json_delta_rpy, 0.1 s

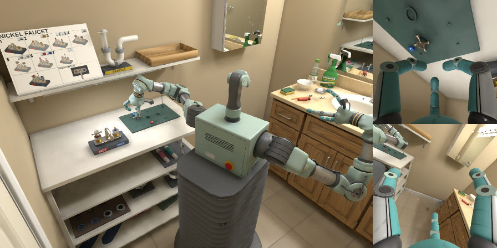R 398 -250 293, 29 95 -9, 95 -30 -4, 142, tips 0 -82 147, 71 41 147, -71 41 147. L -5 685 97, -3 42 -91, -29 -87 -39, 35, tips 0 25 133, 22 -13 133, -22 -13 133. Base. Camera -793 -466 861, 63 56 -54, 66 -75 -1

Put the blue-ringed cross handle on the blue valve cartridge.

{"left": {"position": {"x": 10.1, "y": 3.9, "z": -7.5}}}
